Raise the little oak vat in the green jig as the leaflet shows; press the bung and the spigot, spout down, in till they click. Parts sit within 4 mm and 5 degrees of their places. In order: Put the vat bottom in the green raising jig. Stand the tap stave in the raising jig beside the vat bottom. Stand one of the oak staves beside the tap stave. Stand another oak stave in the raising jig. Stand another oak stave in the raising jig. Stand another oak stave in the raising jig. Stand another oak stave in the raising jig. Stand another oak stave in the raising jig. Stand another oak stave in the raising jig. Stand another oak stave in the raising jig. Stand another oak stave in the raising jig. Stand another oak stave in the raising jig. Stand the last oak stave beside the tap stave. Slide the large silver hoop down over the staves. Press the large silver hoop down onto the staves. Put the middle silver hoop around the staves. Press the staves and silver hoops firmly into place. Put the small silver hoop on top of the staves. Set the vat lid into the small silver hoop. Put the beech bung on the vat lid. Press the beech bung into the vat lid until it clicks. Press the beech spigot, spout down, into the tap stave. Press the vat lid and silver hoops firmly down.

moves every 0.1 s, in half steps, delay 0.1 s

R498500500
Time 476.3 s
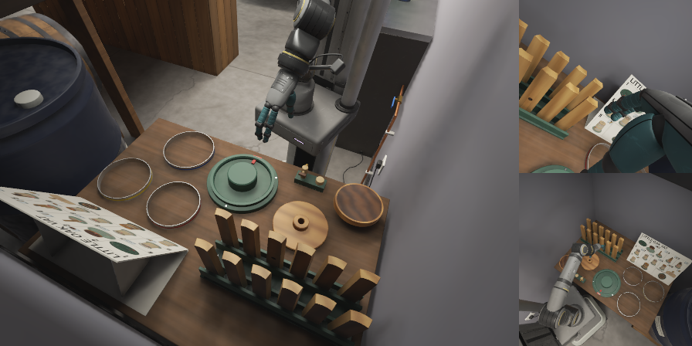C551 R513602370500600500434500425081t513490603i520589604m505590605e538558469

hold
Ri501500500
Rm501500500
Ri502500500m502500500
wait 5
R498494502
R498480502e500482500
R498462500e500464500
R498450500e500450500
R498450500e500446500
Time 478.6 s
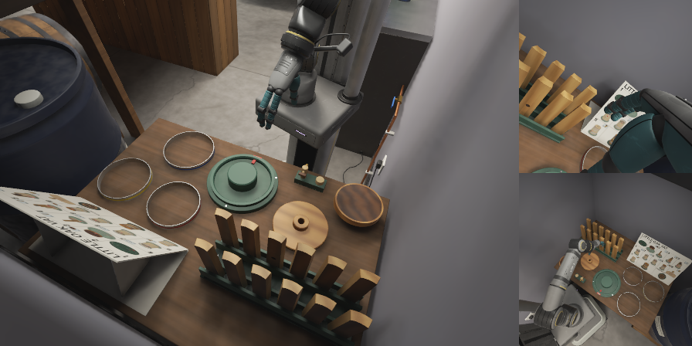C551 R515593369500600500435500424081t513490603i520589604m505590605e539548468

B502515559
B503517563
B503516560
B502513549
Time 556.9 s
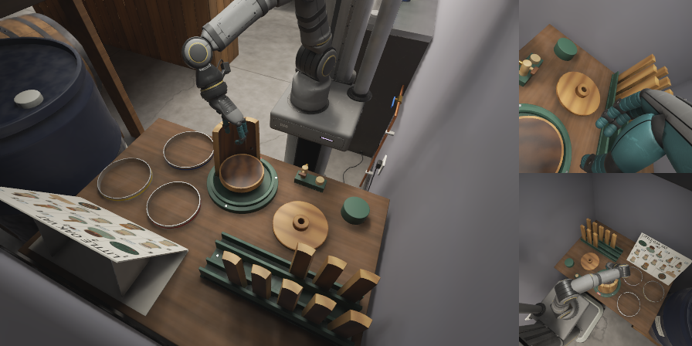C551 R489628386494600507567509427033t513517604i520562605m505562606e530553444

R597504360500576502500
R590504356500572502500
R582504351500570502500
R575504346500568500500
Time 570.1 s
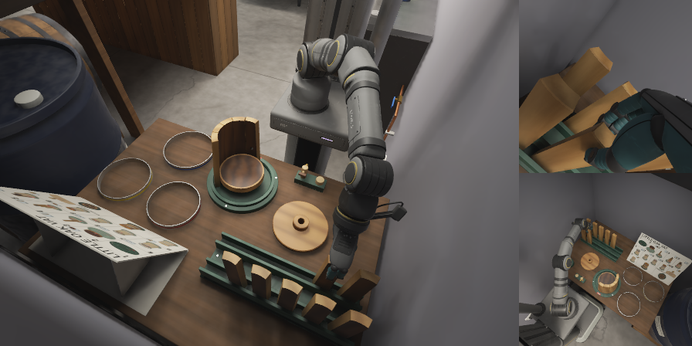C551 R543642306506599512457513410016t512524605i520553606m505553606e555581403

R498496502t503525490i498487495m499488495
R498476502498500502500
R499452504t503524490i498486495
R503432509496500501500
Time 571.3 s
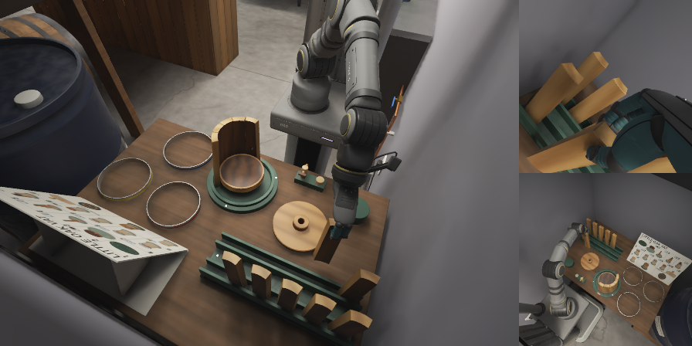C551 R543630324502600509475510404013t512527604i520552605m506552605e553561421

R384496569500406500500
R382496568498404498500
R382496568498404498500
R379496570498402498500
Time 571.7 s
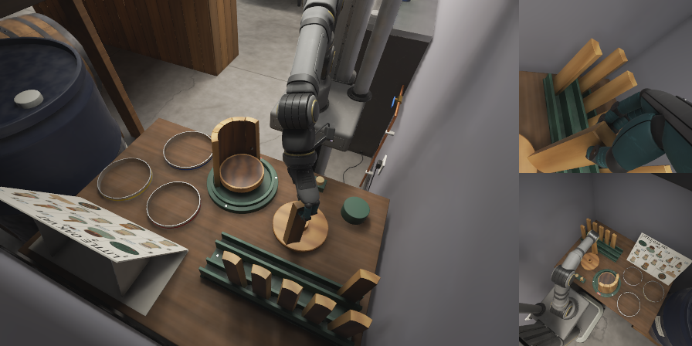C551 R525630336496599510527511404013t512527604i520552605m506552605e537558427

R377496574498402498500
R375498575500404498500
R374498577500404498500
R376498577500404498500
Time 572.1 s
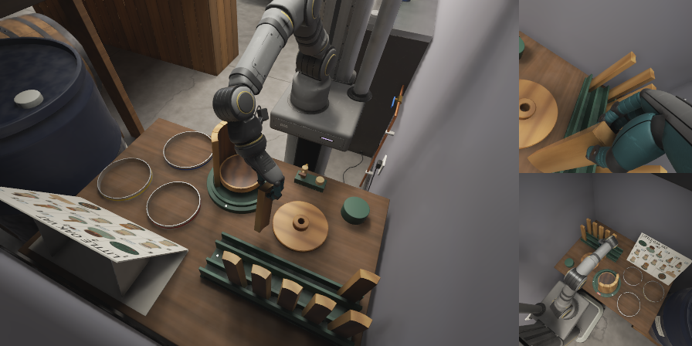C551 R505630348492599506573510433013t512527604i520552605m506552605e523563427

R376498577500404498500i498488496m499488494
R382500576502404498500
R393500572502406498500
R412502567502412500500
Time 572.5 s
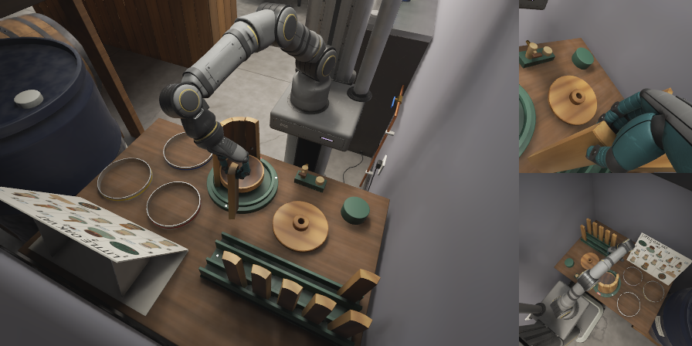C551 R485630360490600501598510481013t512527604i520552605m506552605e511575423

R433504564502418500500
R455508568502426500500e481520505
R476510573502436500500
R494512578502446500500
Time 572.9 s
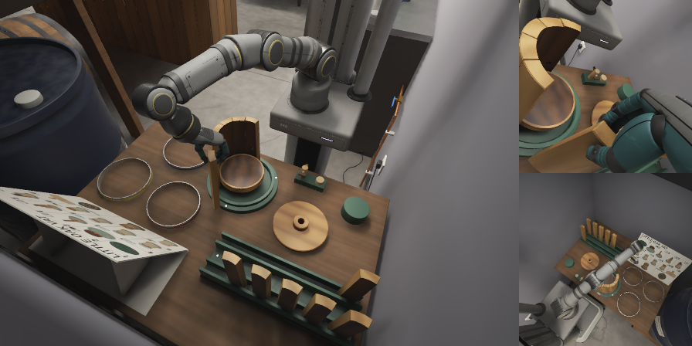C551 R473630371491599497595510529013t512527604i520552605m506552605e505586420

R506514578500456500500
R512512563500470500500
R508508538
R503504517502494498500
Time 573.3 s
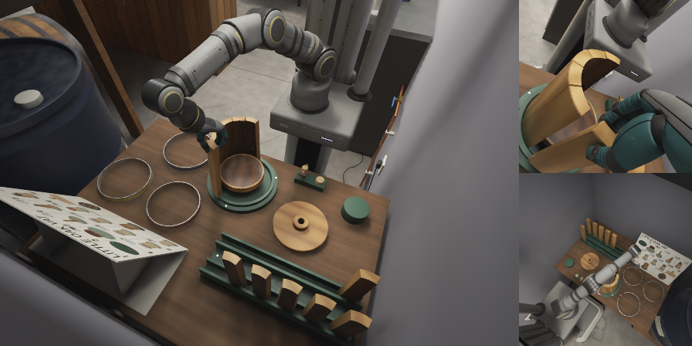C551 R473633383492599494584510554013t512527604i520552605m506552605e506575428

hold
hold
R500498500
R502498500
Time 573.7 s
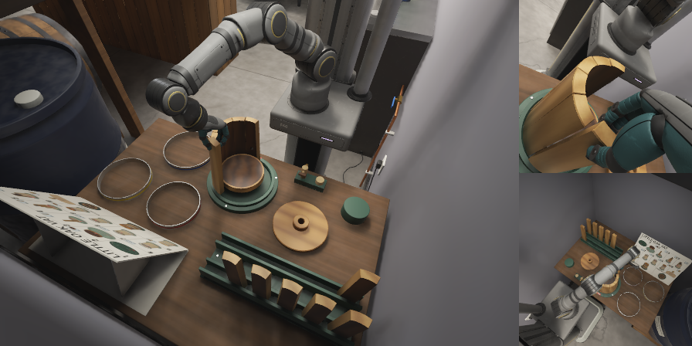C551 R473634385492600495582509556013t512527604i520552605m506552605e507574429

R504498503500500502500
R507500507500502502500
R511502510499502504500
R511504510
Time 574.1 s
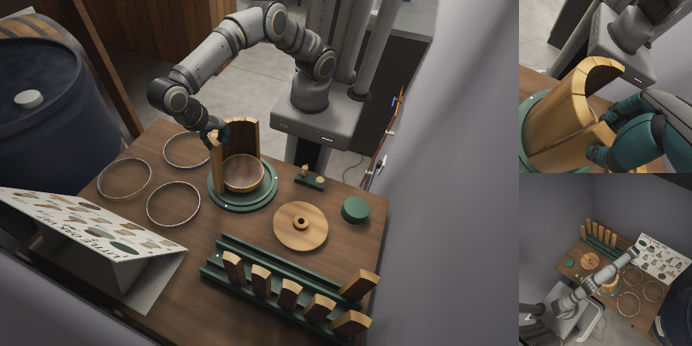C551 R474634385492600495582510556013t512527604i520552605m506552605e507573429

R509510508500502502500
R503518505
R502522502
R500522500
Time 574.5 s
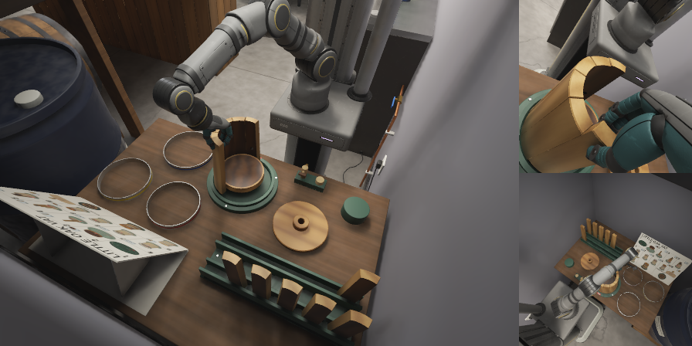C551 R475636387490599495583511555013t512527604i520552605m506552605e508571431

R500518500
R500516500
hold
hold
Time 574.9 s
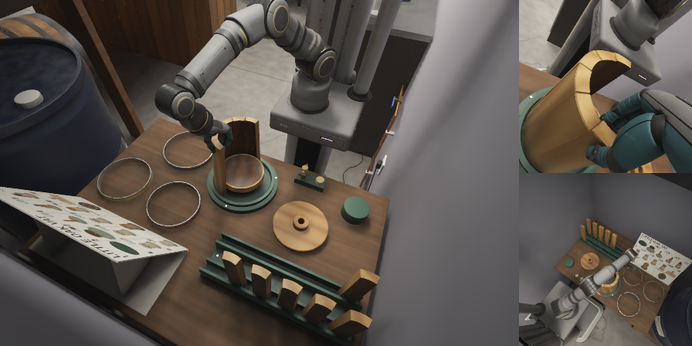C551 R475639387490599495583511555013t512527604i520552605m506552605e508571430

R500502500
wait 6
R502500498
hold
hold
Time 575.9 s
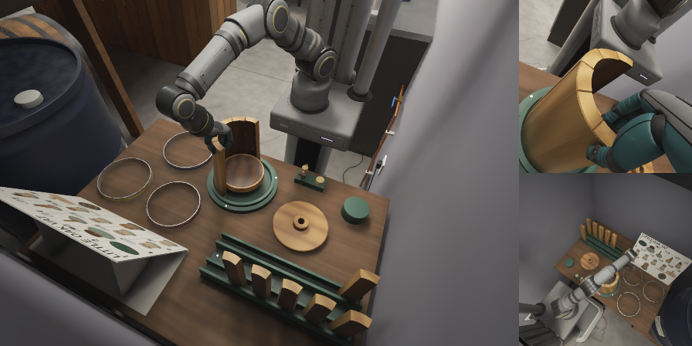C551 R475640387490599495583511555013t512527604i520552605m506552605e508571430

R500500500
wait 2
Rt502513496i499494498m499493497
Rt501500500i500499500m500499500
Rt500499500i500501500m500501500
Rt500499500i500502500m500502500
Rt500499500i500502500m500502500
Rt500498500i500503500m500503500
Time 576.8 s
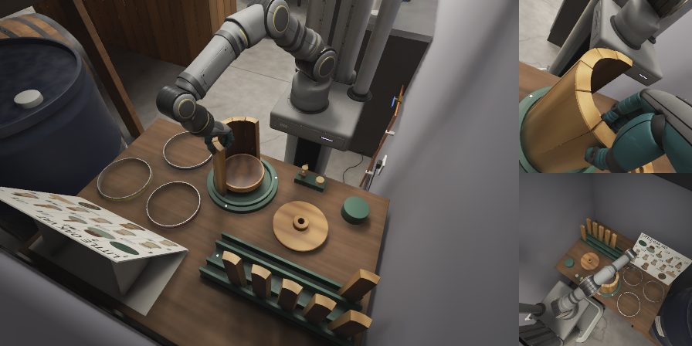C551 R475640386490599495583511555018t512524604i520554605m506554605e508571430

Rt500492500i500507500m500507500
Rt500493500
hold
hold
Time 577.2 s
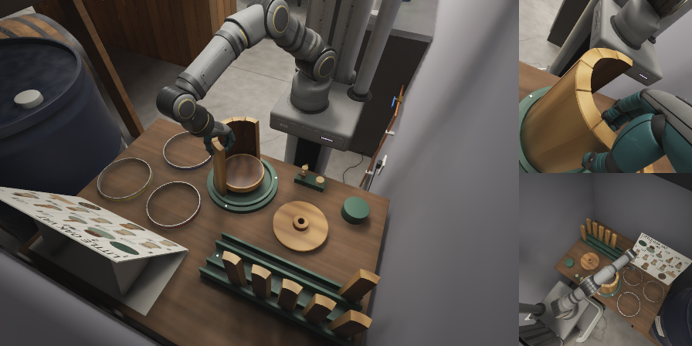C551 R475640386490599495583511555030t512518604i520561605m506560605e508571430

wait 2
R500486500
R500460500
R507438495500506500500
R520430487502516500500
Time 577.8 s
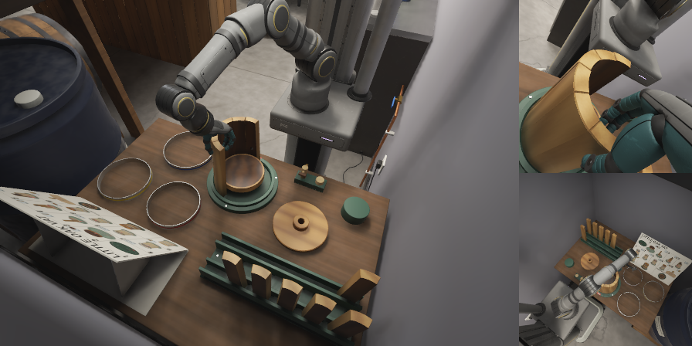C551 R475638386490599495583511555032t512517604i520561605m506561605e508571431

R552442466504540501500
R590466441508570499500
R620488422510594500500
R636500410511608498500
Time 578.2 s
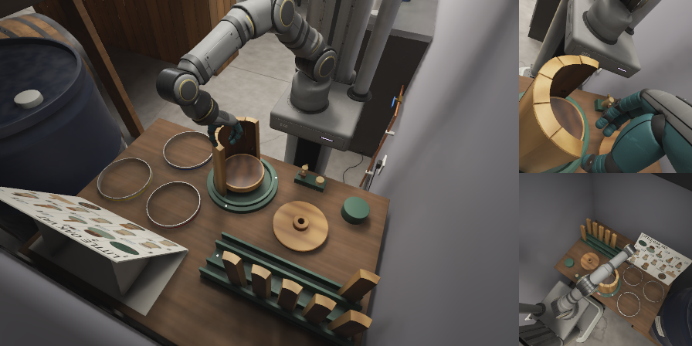C551 R483628382489599498592511538032t512517604i520561605m506561605e512568431

R640502407511614498500
R641504405511616498500
R637504400511614498500
R631504391509614497500
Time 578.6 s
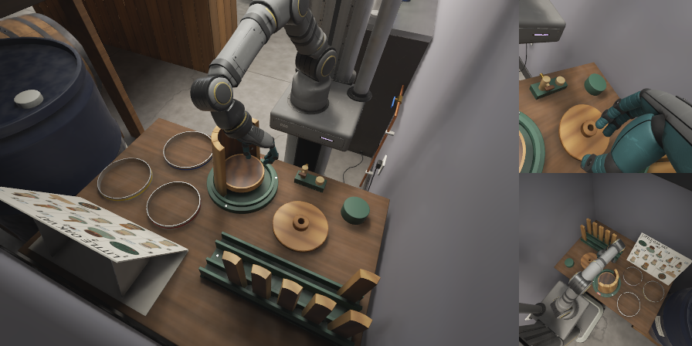C551 R508628365493599513595511469032t512517604i520561605m506561605e523561431

R622504382507612495500
R612504370505608493500
R605504361502606490500
R598504354500604490500
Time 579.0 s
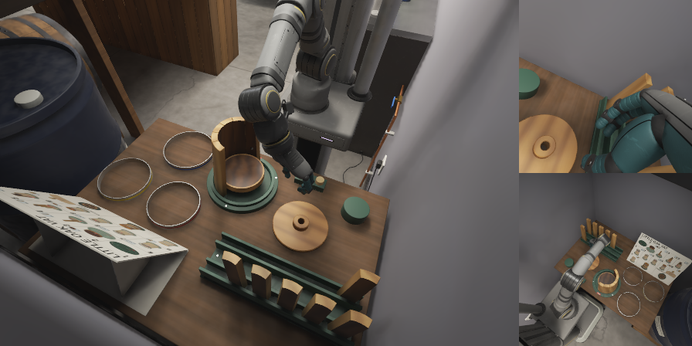C551 R527629348504598519564512424032t512517604i520561605m506561605e529559429

R595504349500604490500
R591504346500602490500
R591504348500600490500
R588504352499598492500
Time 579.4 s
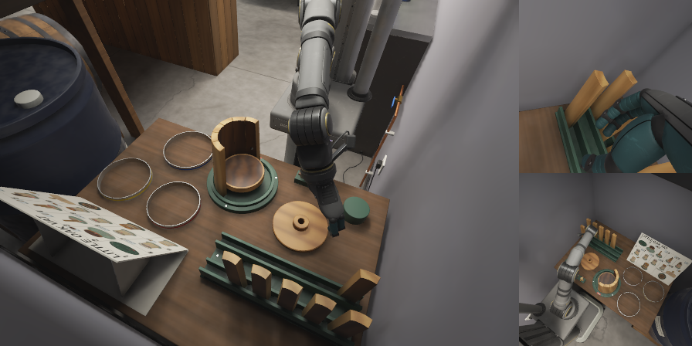C551 R545630321521597513504513401032t512517604i520561605m506561605e541567415

R578512377497584493500
R559528412496560497500
R534534451496536499500
hold
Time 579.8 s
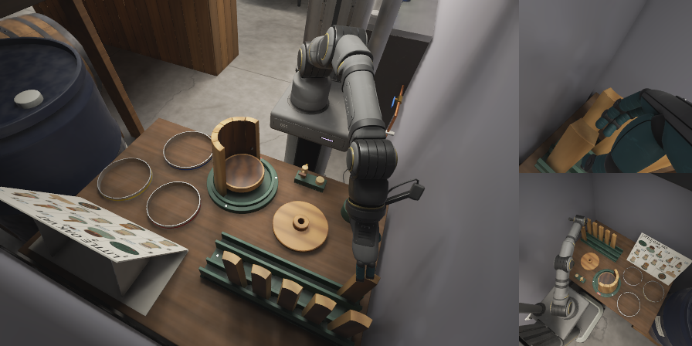C551 R556631302529596503464514408032t512517604i520561605m506561605e551578405

hold
R498502498
hold
hold
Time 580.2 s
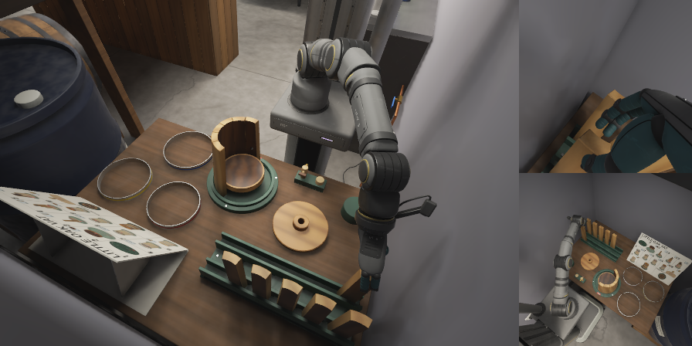C551 R558635299529596500457513411032t512517604i520561605m506561605e553582402

R498514500
R498528500
R500540500
R500540502t500503500i500497500m500497500
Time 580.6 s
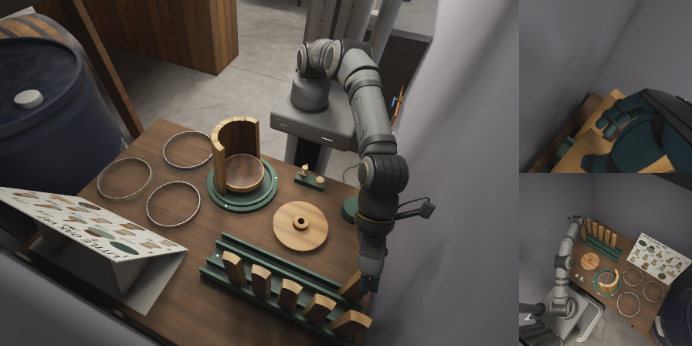C551 R558637299529596500457513410032t512517604i520561605m506561605e553583402

R500530502t500508500i500491500m500492500
R498514502t500512500i500488500m500488500
Rt500509500i500491500m500492500
Rt501506499i500497499m499497499
